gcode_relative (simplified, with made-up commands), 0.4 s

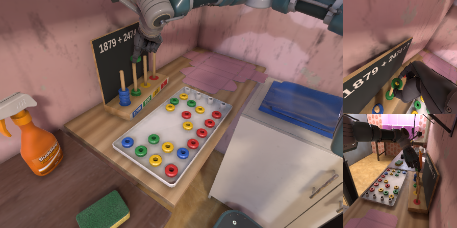R 651 41 184, 31 20 -93, 54 -84 0, 17, tips 15 25 124, 15 69 125, 6 45 62, -10 42 56, -22 41 51. Camera 170 425 457, 48 -59 -65, -74 -67 6

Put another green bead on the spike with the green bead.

G91 G1 X3.5 Y6.2 Z-3.3 A0.0 B0.0 C0.0 S2.2
